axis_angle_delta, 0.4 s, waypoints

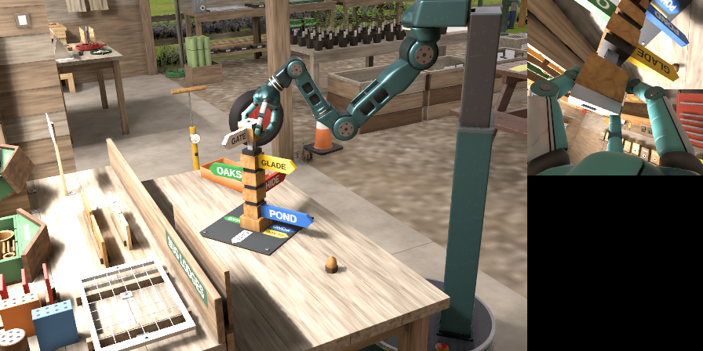R 548 291 358, 12 57 -81, -98 21 0, 46, tips 0 -60 155, 15 8 154, -15 8 154. Base. Camera -89 1878 892, 34 -86 -38, -94 -35 -5

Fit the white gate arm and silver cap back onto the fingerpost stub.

position: 0.1 0.1 -3.5; gripper: 3.1; thumb: 0.0 3.4 -0.4; index: -1.5 -0.9 -0.8; middle: 1.5 -0.9 -0.8
base: 0.0 0.0 0.0
